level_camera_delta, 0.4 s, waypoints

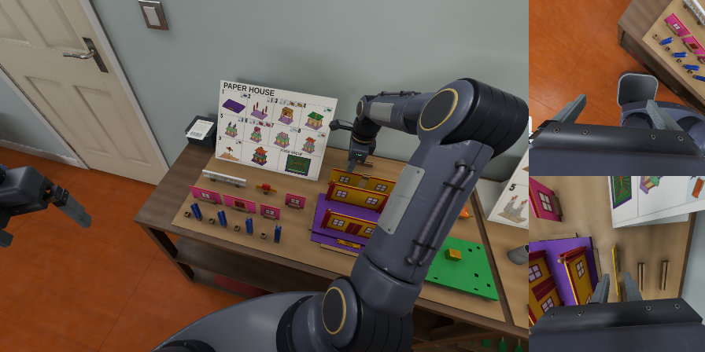R 287 597 528, 0 100 0, 29 0 96, 26. L -367 364 181, 0 100 0, 96 0 29, 110. Base. Camera 726, 0 78 63, 100 0 0

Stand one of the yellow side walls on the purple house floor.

R501544500500500500500 L500500500 B500500500
